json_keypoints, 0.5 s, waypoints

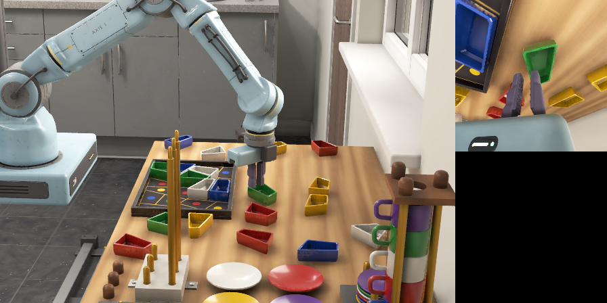R 625 -105 51, 0 0 -100, 75 66 0, 13. Base. Camera 633 -1724 678, -5 94 -33, 100 5 1
{"arm": {"points": [625.4, -105.4, 170.5, 612.6, -116.0, 50.5, 637.4, -94.2, 50.5]}, "base": [0.0, 0.0, 0.000]}

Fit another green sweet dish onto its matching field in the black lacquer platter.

{"arm": {"points": [624.7, -106.7, 144.7, 612.0, -117.3, 24.7, 636.9, -95.6, 24.7]}}
